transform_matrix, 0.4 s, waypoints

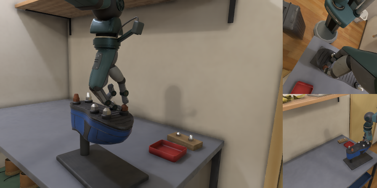R 504 267 215, 60 6 -80, -79 -7 -60, 2, tips 15 36 124, 16 61 125, 7 44 69. Base. Camera 291 -186 328, 51 84 -17, 86 -51 4
matrix: 0.093 -0.794 0.601 0.504 -0.996 -0.074 0.057 0.267 -0.001 -0.603 -0.798 0.215; gripper: 0.002; thumb: 0.015 0.036 0.124; index: 0.016 0.061 0.125; middle: 0.007 0.044 0.069
base: 0.000 0.000 0.000

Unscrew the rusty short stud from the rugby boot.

matrix: -0.677 -0.587 0.444 0.507 -0.736 0.540 -0.407 0.275 -0.001 -0.603 -0.798 0.215; gripper: 0.012; thumb: 0.015 0.028 0.124; index: 0.016 0.066 0.125; middle: 0.006 0.044 0.072
